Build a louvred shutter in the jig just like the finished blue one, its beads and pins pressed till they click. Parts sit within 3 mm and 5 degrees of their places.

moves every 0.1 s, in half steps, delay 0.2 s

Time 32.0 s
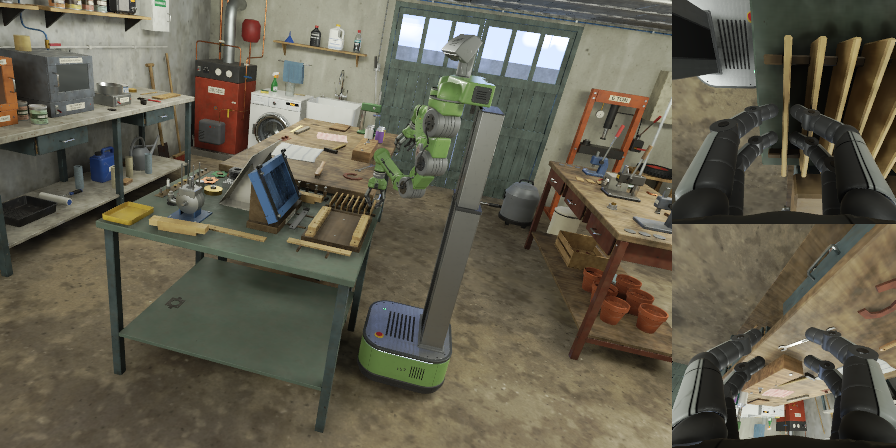C523 R621647909480591538412500453048t518468647i518532646m482532646r482468646e636631820 L578701795500600500402500521013t518514646i518486647m482485646r482514647e607649725

hold
L500502497
Lt500498500i500503500m500502500r500497500
L499500498t500496500i500505500m500504500r500495500
L497500500t500496500i500505500m500504500r500495500
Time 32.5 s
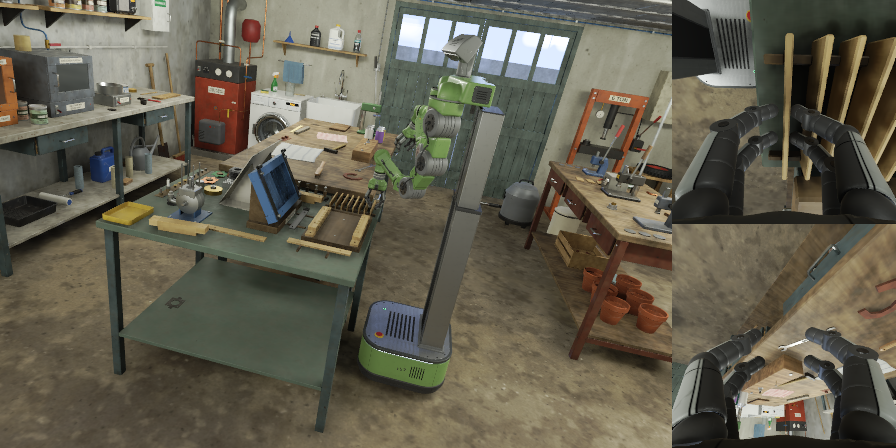C523 R621647909480591538412500453048t518468647i518532646m482532646r482468646e636631820 L578702795500600500402500521012t518514646i518486647m482486646r482514647e607650724

Lt500496500i500506500m500504500r500495500
Lt500496500i500501500m500504500r500499500
L500500497t500499500i500503499m500501500r500498499
Lt500490495i500518491m500515493r500483492
L500496497t500480488i500532480m500529482r500469481
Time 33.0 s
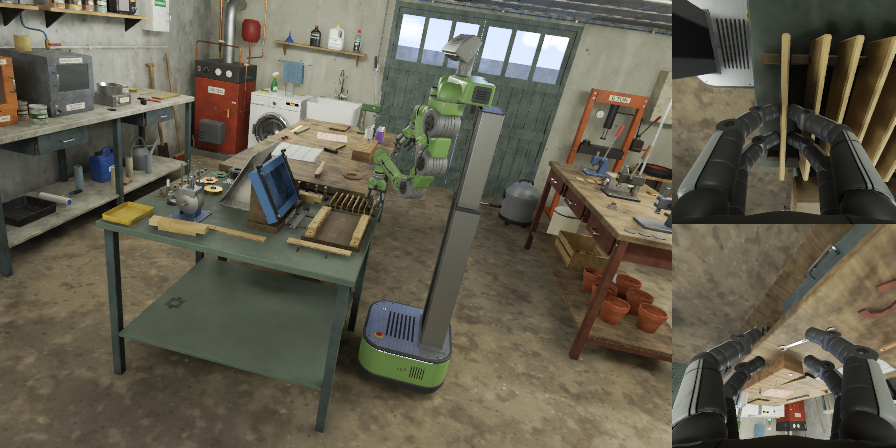C523 R621647909480591538412500453048t518468647i518532646m482532646r482468646e636631820 L578702795500600500402500521004t518510647i518489648m482489647r482510647e606649725

L502490499t500473483i500540472m500538474r500461473
L502470499i500539473m500536475
L499452493500498503500t500475484i500538473r500463474
L488438472498486507500
L472438446492474512500
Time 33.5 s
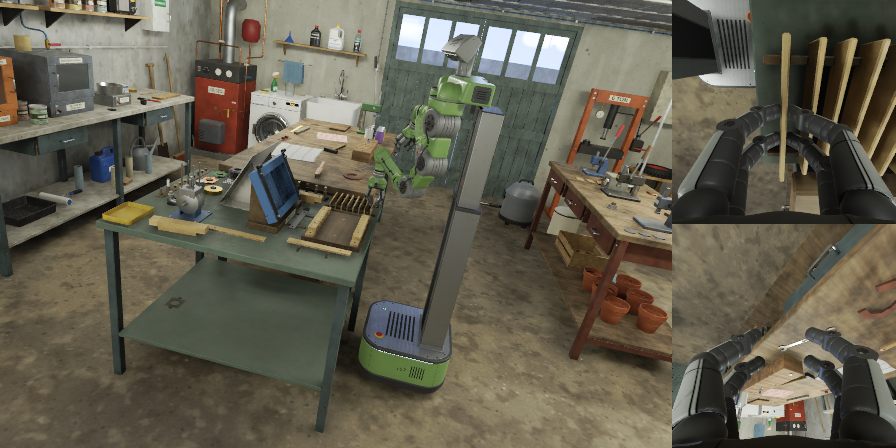C523 R621647909480591538412500453048t518468647i518532646m482532646r482468646e636631820 L577696795499600500402499521000t518508645i518491646m482491645r482507646e606649725

L455458418486460518500
L445482398481448525500
L441496391480442529500
L440498392481440531500
L440500395480440529500
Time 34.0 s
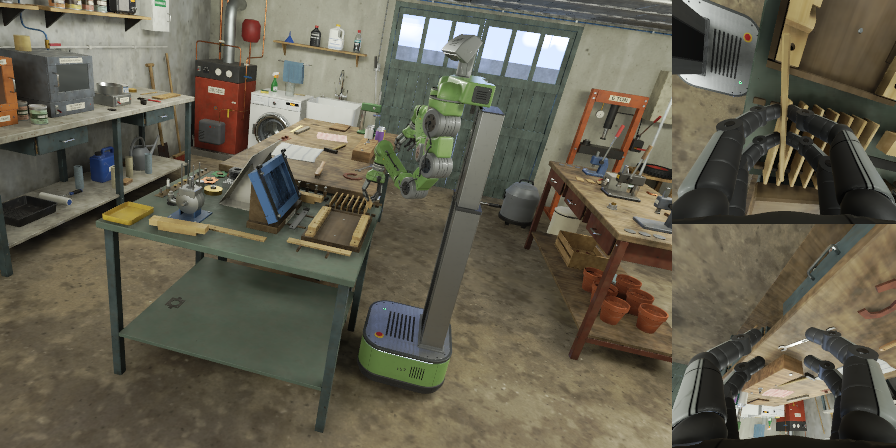C523 R621647909480591538412500453048t518468647i518532646m482532646r482468646e636631820 L566687774485598486403483485000t518508645i518491646m482491645r482507646e608647716

L440500395478440530500
L440498395478440530500
L441498394479442532500
L440498392481442531500
L439500390481440531500
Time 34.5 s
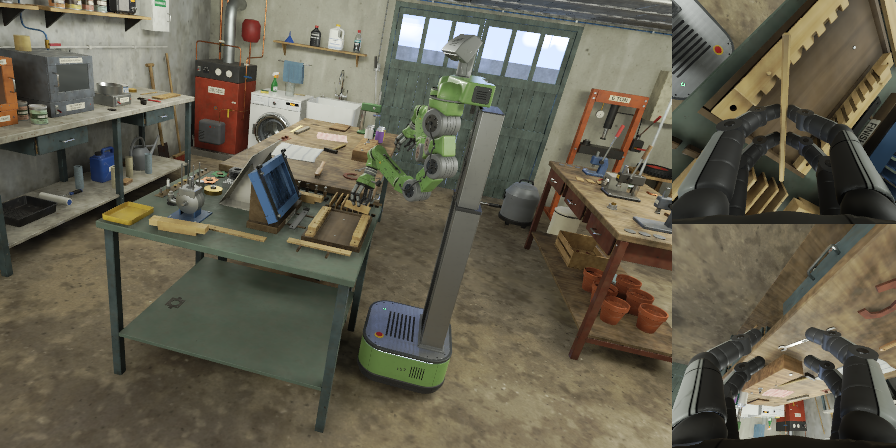C523 R621647909480591538412500453048t518468647i518532646m482532646r482468646e636631820 L550687747475588459430455445000t518508645i518491646m482491645r482507646e609647711

L436498390480440529500
L436500390480444529500
L444506397481452525500
L454514409488464520500
L472522433492480512500
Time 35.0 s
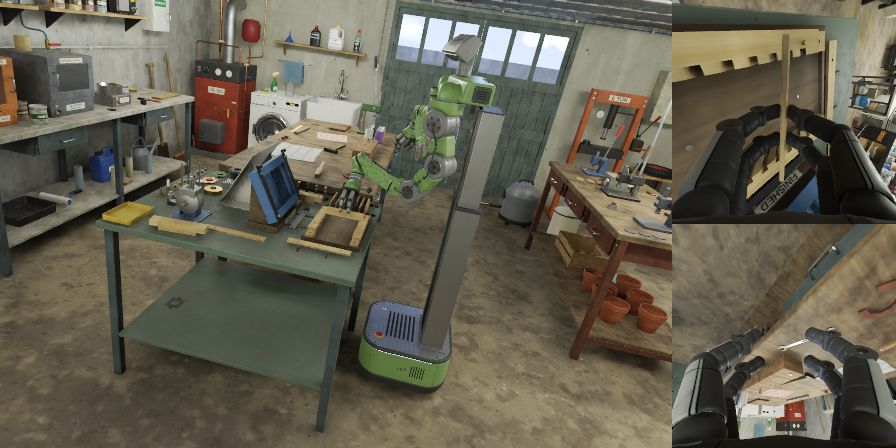C523 R621647909480591538412500453048t518468647i518532646m482532646r482468646e636631820 L535687719483574435476433430000t518508645i518491646m482491645r482507646e604649711

L488526456
L497518477
hold
L500500497501500502500
hold
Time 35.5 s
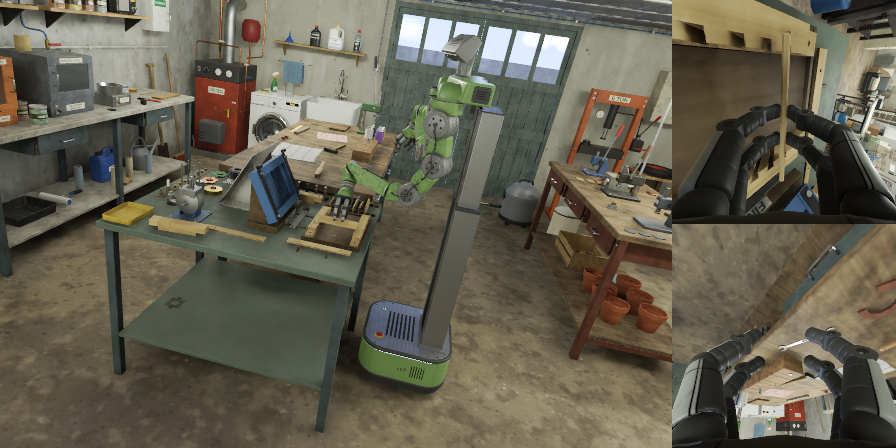C523 R621647909480591538412500453048t518468647i518532646m482532646r482468646e636631820 L531691709485570431485429431000t518508645i518491646m482491645r482507646e604651709

hold
L501502492505506506500
L499508486509510511500
L501512482
L502514480
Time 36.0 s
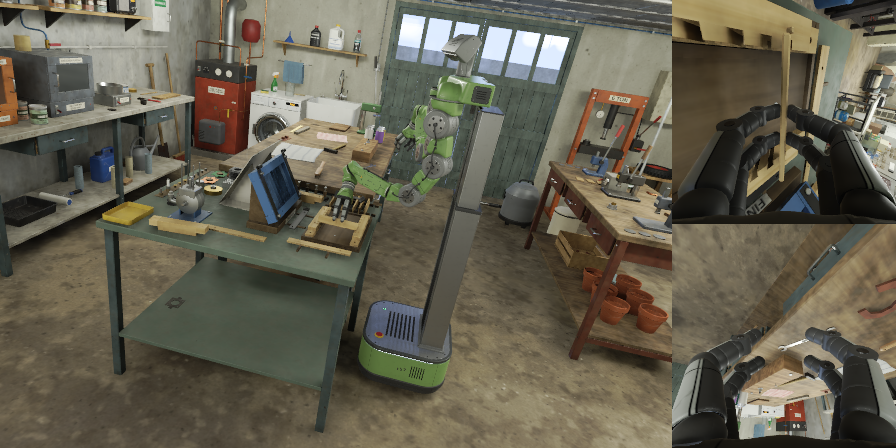C523 R621647909480591538412500453048t518468647i518532646m482532646r482468646e636631820 L530692707480572434486431429000t518508645i518491646m482491645r482507646e607652707

L501516482502498499500
L497518480500496497500
L492520481498496494500
L493520478498494494500
L494518479
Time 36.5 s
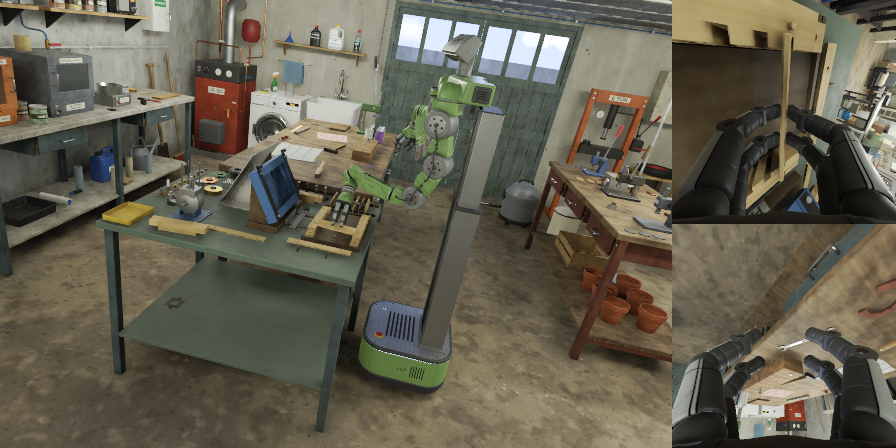C523 R621647909480591538412500453048t518468647i518532646m482532646r482468646e636631820 L529697703482573434486431429000t518508645i518491646m482491645r482507646e607653706

L495514484500498497500
L500508490
L502502496
hold
hold
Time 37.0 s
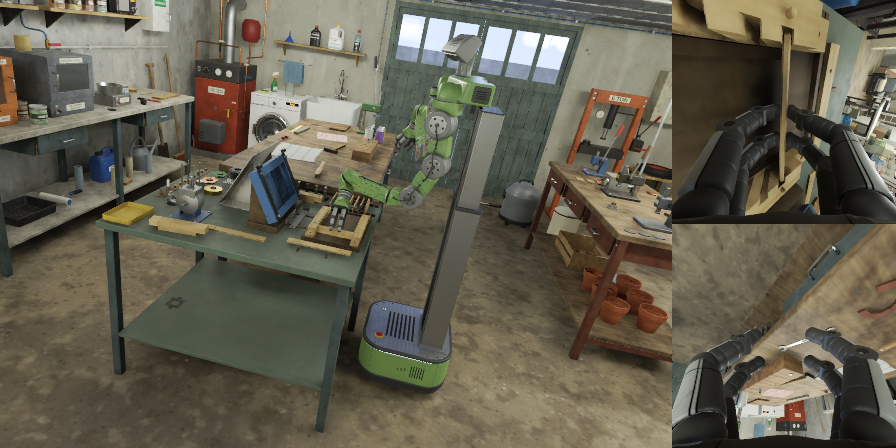C523 R621647909480591538412500453048t518468647i518532646m482532646r482468646e636631820 L528700700485573433485431429000t518508645i518491646m482491645r482507646e606653706

Lt500487493i500521489m500520489r500480489
L502498499t500501500i500501500m500501500r500499500
Li500499500m500499500r500501500
Lt500501500i500499500m500499500r500501500
Lt500501499i500499499m500499499r500501499
Lt500502499i500498499m500498499r500501499
Lr500501500
Lm500499500r500501500
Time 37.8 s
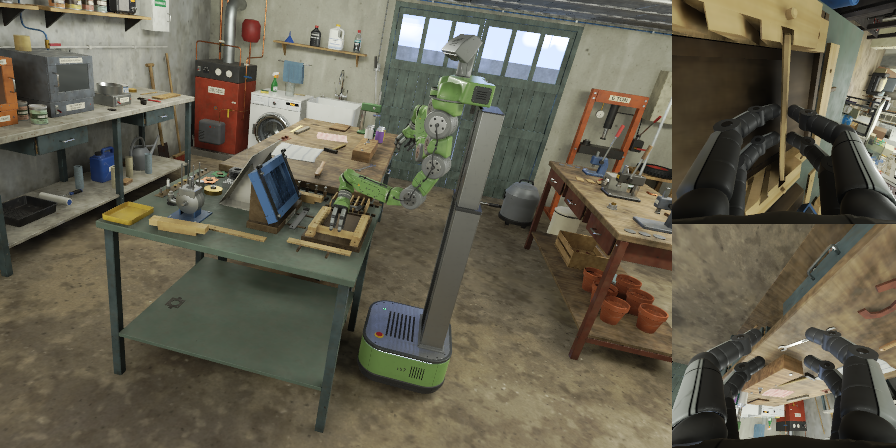C523 R621647909480591538412500453048t518468647i518532646m482532646r482468646e636631820 L528700700485573433485431429006t518511645i518489646m482488646r482510646e606653706

Lt500500501i500498501r500503501
L502498499t500501501m500499501
Lt500502501
Lm500499501r500502500
L502498499
L503498500
L505488509
L507474522
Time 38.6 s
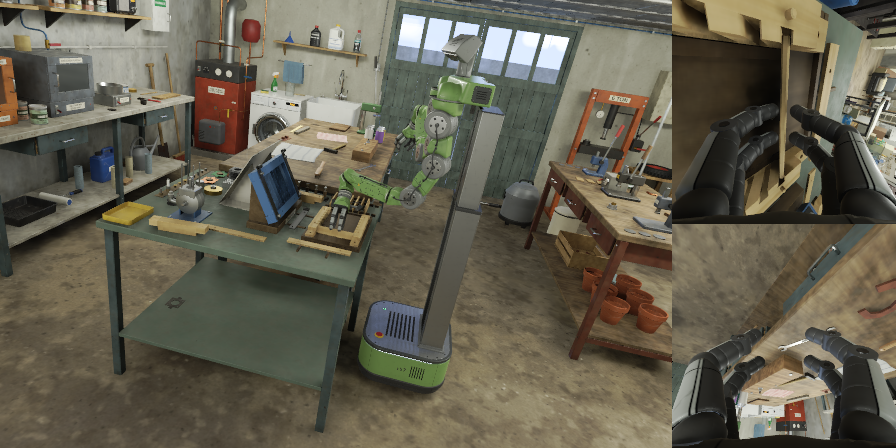C523 R621647909480591538412500453048t518468647i518532646m482532646r482468646e636631820 L528700700485573433485431429012t518514646i518486647m482486647r482514647e606653706

L515462544502506499500
L527458573505516493500
L540466596509530485500
L550482605513542477500
L553492609516550475500
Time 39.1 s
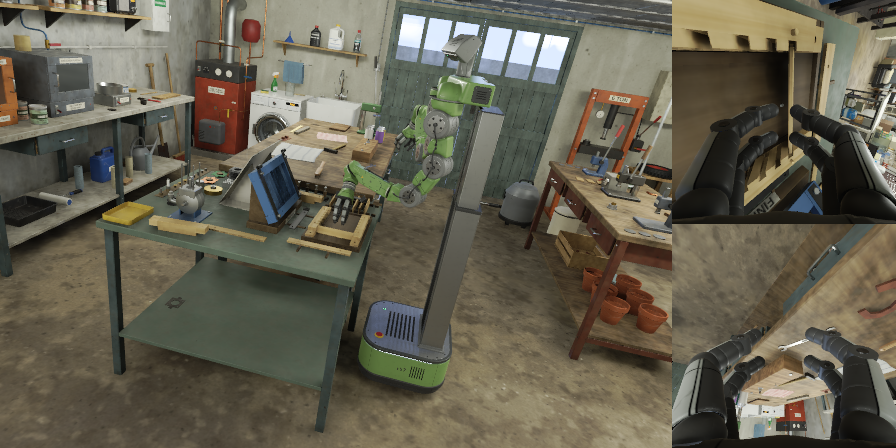C523 R621647909481591538412500453048t518468647i518532646m482532646r482468646e636631820 L533691715481576437474435429012t518514646i518486647m482486647r482515647e606651708

L554496610519556472500
L554496610518558471500
L554496610518560471500
L554496610519558469500
L554496610519560469500
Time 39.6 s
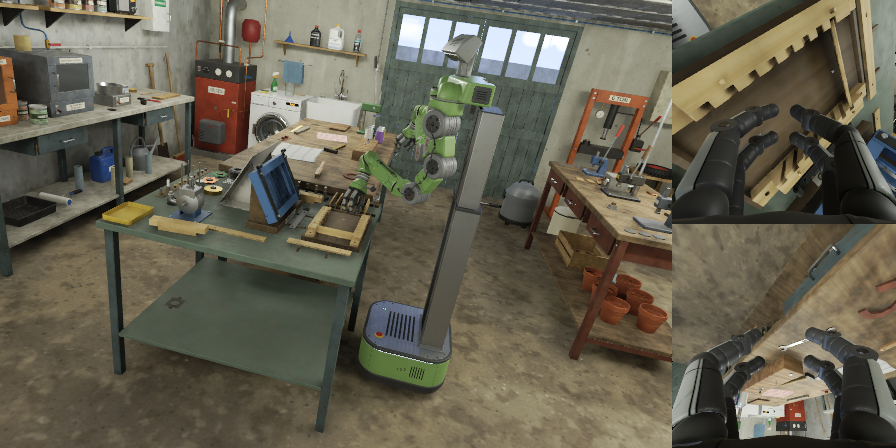C523 R621647909480591538412500453048t518468647i518532646m482532646r482468646e636631820 L547690745475588460429455446012t518514646i518486647m482486647r482515647e609649710

L553496611519560469500
L551496610520558471500
L553496611520558471500
L553496611519558472500
L550500608517554474500
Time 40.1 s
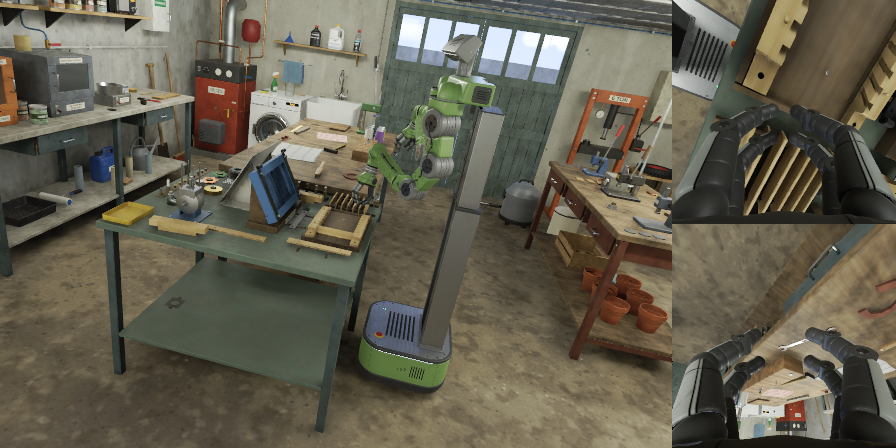C523 R621647909480591538412500453048t518468647i518532646m482532646r482468646e636631820 L560690775485598486402483486012t518514646i518486647m482486647r482515647e606648719

L545506599517548476500
L536518574514536482500
L520532538510518490500
L507532509
L502518499
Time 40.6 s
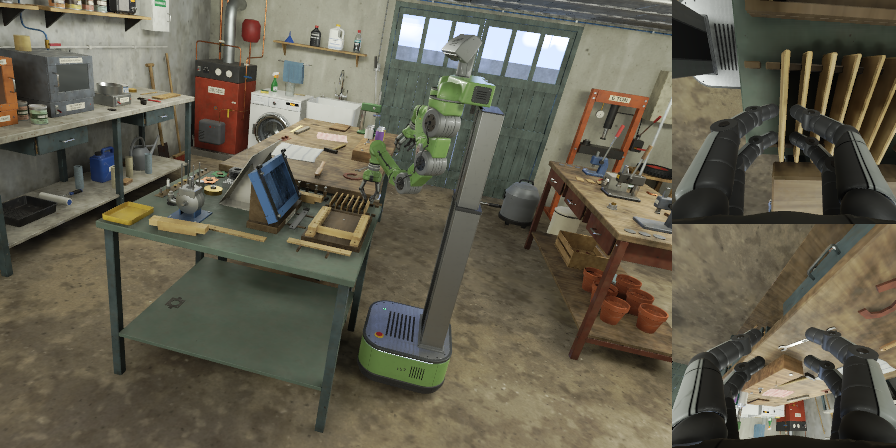C523 R621647909480591538412500453048t518468647i518532646m482532646r482468646e636631820 L570694797500600499402500521012t518514646i518486647m482486647r482515647e603646729

hold
hold
hold
hold
L500498497
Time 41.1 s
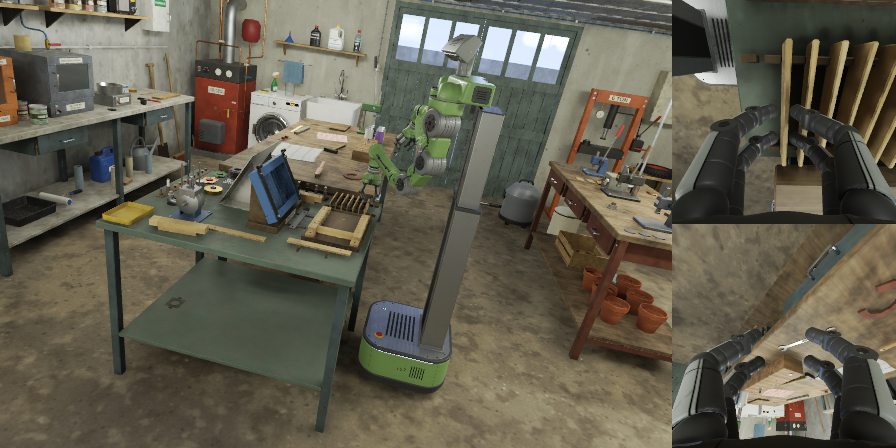C523 R621647909480591538412500453048t518468647i518532646m482532646r482468646e636631820 L570696797500600501402500521012t518514646i518486647m482486647r482515647e603647728

L500500497
L500510497
L499520498497502500500
L499522498
L502518499
